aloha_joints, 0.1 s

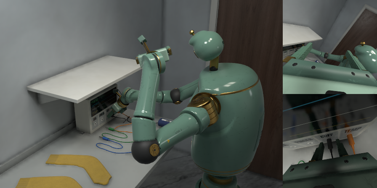R joints 59 14 -48 74 39 -88 -106, 694 -143 58, 64 -9 -76, -13 -99 0, 40. L joints 75 67 -1 133 -72 65 9, 310 170 561, 33 -94 -7, -90 -34 29, 110. Torso joints 286. Base. Camera -86 1271 868, 35 -85 -39, -93 -38 0
[1.304, 1.166, -0.018, 2.322, -1.261, 1.137, 0.159, 1.00, 1.034, 0.237, -0.844, 1.283, 0.680, -1.533, -1.844, 0.36, 0.286, 0.000, 0.000, 0.000]

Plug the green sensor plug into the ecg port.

[1.304, 1.166, -0.018, 2.322, -1.261, 1.137, 0.159, 1.00, 1.029, 0.241, -0.838, 1.310, 0.689, -1.560, -1.833, 0.36, 0.286, 0.000, 0.000, 0.000]
